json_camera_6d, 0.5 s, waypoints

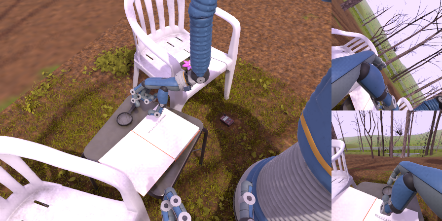R -105 -1 1166, -45 81 37, -83 -53 16, 27, tips 29 38 176, 30 112 178, 11 70 120, -19 65 107. L 102 195 580, -12 -81 57, 99 -8 10, 154, tips 26 17 196, 37 -167 199, 7 -168 200, -22 -169 194. Camera 1483, 0 -62 -78
{"right": {"position": [-0.105, -0.001, 1.166], "rotation": [-0.328, 0.239, -0.914, -0.831, -0.534, 0.158], "gripper": 0.027, "thumb": [0.029, 0.038, 0.176], "index": [0.030, 0.112, 0.178], "middle": [0.011, 0.070, 0.120], "ring": [-0.019, 0.065, 0.107]}, "left": {"position": [0.102, 0.195, 0.580], "rotation": [0.036, -0.577, -0.816, 0.992, -0.076, 0.097], "gripper": 0.154, "thumb": [0.026, 0.017, 0.196], "index": [0.037, -0.167, 0.199], "middle": [0.007, -0.168, 0.200], "ring": [-0.022, -0.169, 0.194]}}

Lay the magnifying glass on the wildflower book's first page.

{"right": {"position": [-0.146, -0.085, 1.284], "rotation": [-0.420, 0.492, -0.763, -0.894, -0.372, 0.252], "gripper": 0.027, "thumb": [0.029, 0.038, 0.176], "index": [0.030, 0.112, 0.178], "middle": [0.011, 0.070, 0.120], "ring": [-0.018, 0.065, 0.107]}, "left": {"position": [0.102, 0.195, 0.581], "rotation": [0.037, -0.576, -0.817, 0.992, -0.075, 0.098], "gripper": 0.154, "thumb": [0.026, 0.017, 0.196], "index": [0.037, -0.167, 0.199], "middle": [0.007, -0.168, 0.200], "ring": [-0.022, -0.169, 0.194]}}
